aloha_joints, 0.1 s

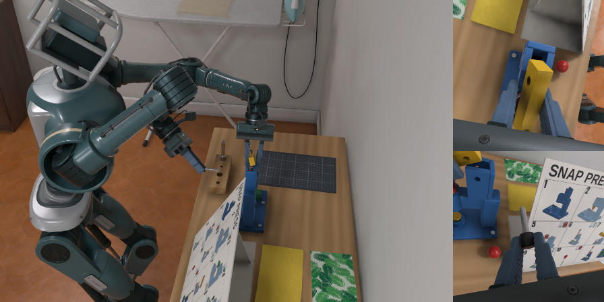R joints 127 -3 -120 127 -93 94 -59, 362 -94 246, 59 -52 -62, -21 -84 50, 15. L joints 82 10 -75 66 -84 83 -49, 526 -45 215, -11 -40 -91, -97 23 1, 26. Torso joints 387. Base. Camera 298 -1213 1173, 10 79 -61, 99 -12 1
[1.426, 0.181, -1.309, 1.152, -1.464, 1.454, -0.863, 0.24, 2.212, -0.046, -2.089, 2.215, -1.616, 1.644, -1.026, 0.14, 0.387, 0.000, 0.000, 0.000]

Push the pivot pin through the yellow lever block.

[1.434, 0.184, -1.308, 1.153, -1.462, 1.463, -0.861, 0.24, 2.202, -0.056, -2.095, 2.181, -1.623, 1.640, -1.047, 0.00, 0.387, 0.000, 0.000, 0.001]
